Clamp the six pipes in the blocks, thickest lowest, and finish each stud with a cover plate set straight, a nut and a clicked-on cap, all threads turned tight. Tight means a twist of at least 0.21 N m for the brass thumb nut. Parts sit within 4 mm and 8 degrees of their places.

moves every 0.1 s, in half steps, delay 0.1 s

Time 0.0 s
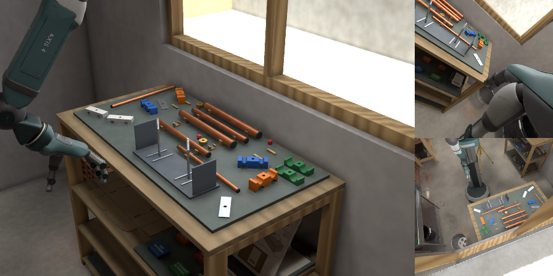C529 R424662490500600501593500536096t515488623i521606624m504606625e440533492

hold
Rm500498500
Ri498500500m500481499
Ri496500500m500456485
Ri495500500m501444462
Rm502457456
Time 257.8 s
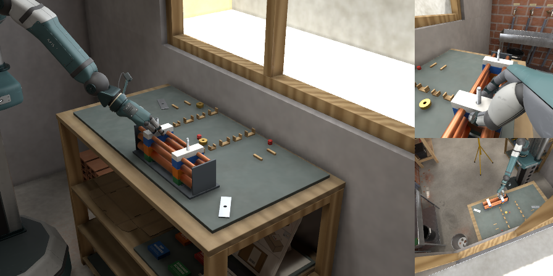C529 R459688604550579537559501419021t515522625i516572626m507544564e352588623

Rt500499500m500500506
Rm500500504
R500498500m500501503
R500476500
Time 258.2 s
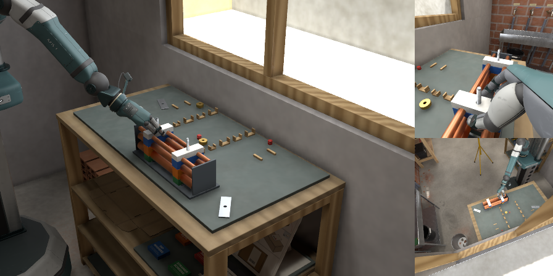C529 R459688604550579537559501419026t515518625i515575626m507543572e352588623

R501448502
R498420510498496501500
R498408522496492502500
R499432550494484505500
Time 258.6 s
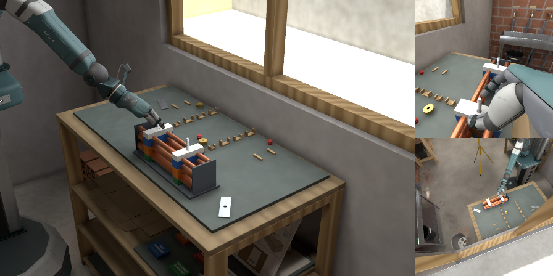C529 R459679605549579537559501419026t515518625i515575626m507544574e348583624

R499470580490476507500m500500501
R500512595489472508500
R499540593488474507500
R498546578489478506500
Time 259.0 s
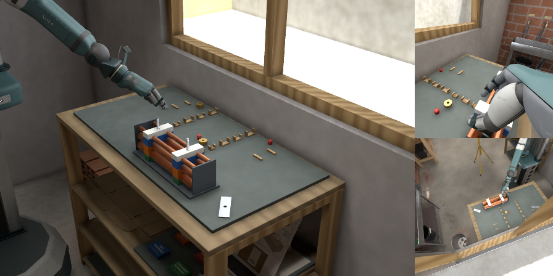C529 R458671619540584538570498429026t515518625i515575626m507544574e344578630

R499536559493484504500
R498520535496490502500
hold
hold
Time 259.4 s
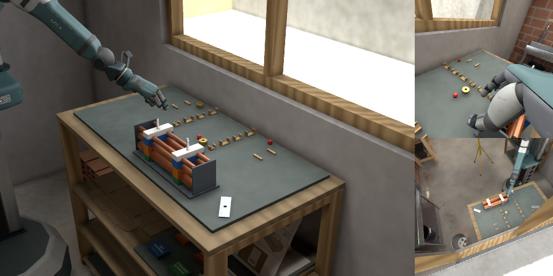C529 R458679632533587537579497439026t515518625i515575626m507544574e348581634

hold
Ri500501500
Rt500494501i499508501
Rt500484501i499519501
Rt500475499i500523499
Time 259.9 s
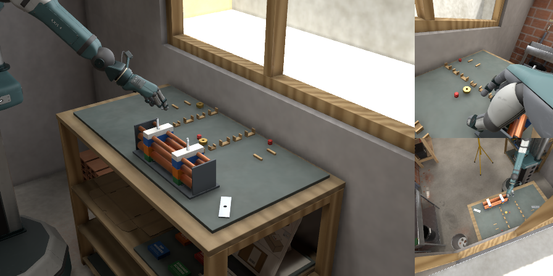C529 R458679632533587537579497439031t515515625i515580626m507544574e348581634

Rt500476498i501522497
Rt500484497
hold
hold
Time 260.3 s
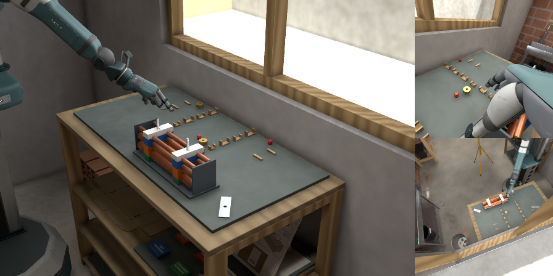C529 R458679632533587537579497439070t515489623i515605624m507544574e348581634

hold
R499508528496492502500t500514501i500490501
R498516557493482504500t500516499i499489501
R497524585488474507500t500516496i499487501
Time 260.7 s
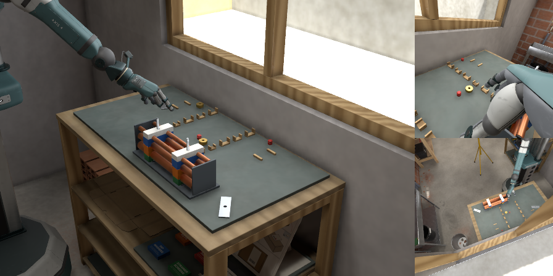C529 R458680636530588537581496442061t515495624i516600625m507544574e348581635

R497530601486470507500t500512489i500487491
R497532610486466507500t501512484i500487486
R496530613485466506500t501511487i501488483
R494530614485466506500t500506492i501492489
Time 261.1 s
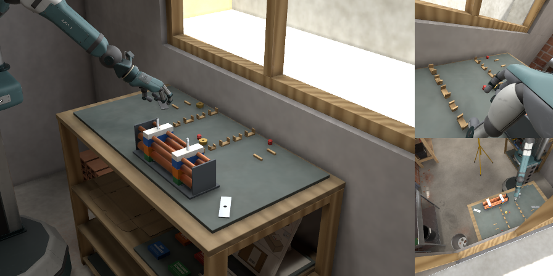C529 R457686656518593533592496462034t516513612i515581615m507544574e351584642

R496530613485466506500t500503497i501497495
R496532613486466503500t500502499i500501500
R495532616486466503500t500505499i500499499m500500499
R494530614486466503500t500501500i500499500m499500500
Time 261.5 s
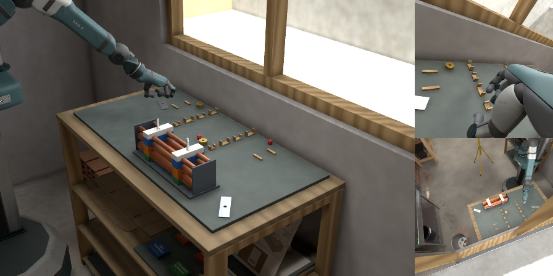C529 R456693679507596526599496487027t516518606i516577608m507544574e354589652

R494530614486466503500t500502500i500496499m500500499
R494532614485466501500t501504499i501494499m500500497
R495532611485466501500t500499500i500499500m500500501
R494526591489472501500m500500501
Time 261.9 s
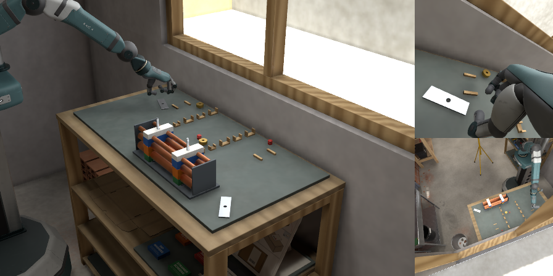C529 R455700702499599515599499513021t516522606i517572607m506544573e357598662

R495518568491480500500
R497508538497490499500
hold
hold
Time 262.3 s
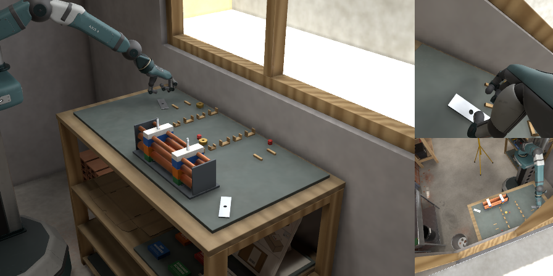C529 R454703714497599510597500525024t516519606i516574607m506544574e359605669

R498498501500500500500
hold
hold
R501516497
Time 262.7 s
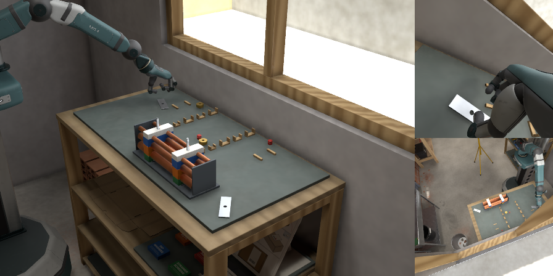C529 R454703714497599510597500525024t516519606i516574607m506544574e359605669

R501534497
R501548497
R502550499
R500544500
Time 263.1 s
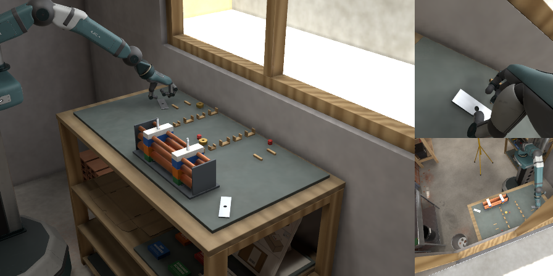C529 R454711714497599510597500525024t516519606i516574607m506544574e360609670

R500534500
R500518500
hold
R499502498
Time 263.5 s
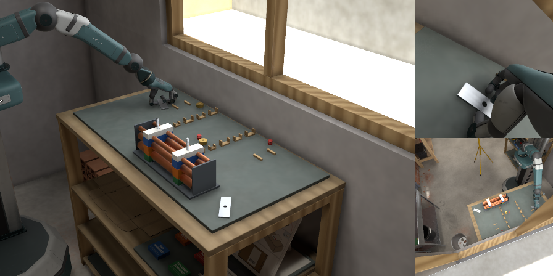C529 R454716714497599510597500525025t516519606i516574607m506544574e362614671

hold
Rt501504500i501495500
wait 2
Ri500496500
Ri500496501
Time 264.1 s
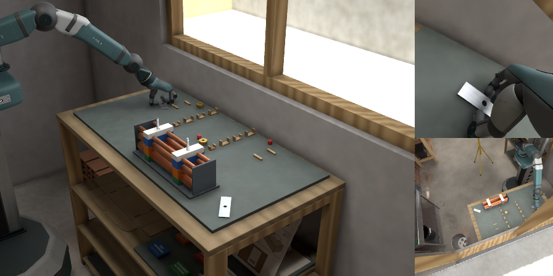C529 R454716714497599510597500525020t517521606i517570607m506544574e362614670

Rt500504501i500496501
Rt500504500i500495500
Rt500504500i500495500
Rt500501499i500499499
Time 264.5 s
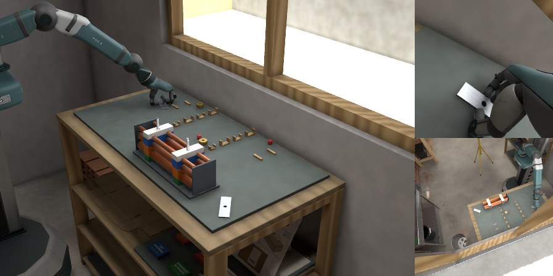C529 R454716714498599510597500525015t517524607i517565608m506544574e362614670

Rt500503499i501497498m500500498
Rm500500497
Rt500504499i501496499m500500497
Ri501494498m500500497
R500496500
R500490500t500504498i501493497m500500497
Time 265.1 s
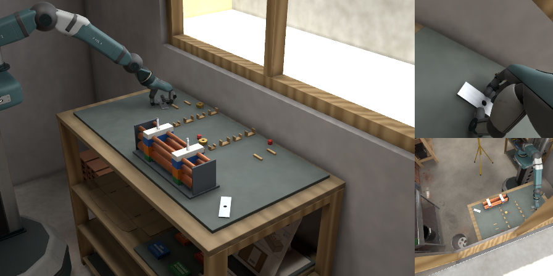C529 R454716714497599510597500525014t517526607i518566608m506544571e362614670

R500480500
R501472493t500506498i501492497m500500497
R502460470500504500500
R503452442500510500500t500507497i501491496m500500497
